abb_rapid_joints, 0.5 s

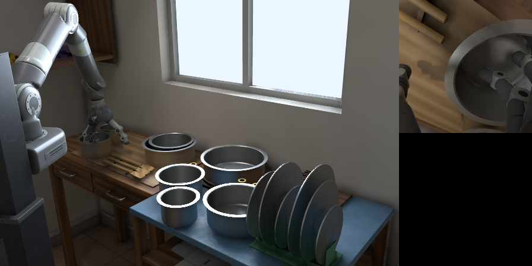R joints 0 49 7 95 -29 44 -83, 639 25 68, 0 -9 -100, 0 100 -9, 108, tips 0 -99 171, 30 80 177, 0 32 178, -30 77 177. Torso joints 789. Base. Camera -953 -818 721, 91 23 -34, 23 -97 -4
MoveAbsJ [0.4,49.3,7.2,95.0,-29.0,43.8,-83.0], vmax, fine, tool0;
g_MoveTo 107.8;
Set_thumb [0.0,-99.2,170.9];
Set_index [30.3,79.7,177.3];
Set_middle [0.0,32.0,178.3];
Set_ring [-30.3,77.4,177.4];
Set_torso [789.3];
Set_base [0.0,0.0,0.0];

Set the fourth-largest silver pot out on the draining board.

MoveAbsJ [2.7,41.8,8.5,96.3,-29.2,50.7,-87.6], vmax, fine, tool0;
g_MoveTo 78.2;
Set_thumb [0.0,-62.8,176.1];
Set_index [30.3,54.1,178.0];
Set_middle [0.0,36.5,178.1];
Set_ring [-30.3,51.8,178.1];
Set_base [0.1,0.0,0.0];
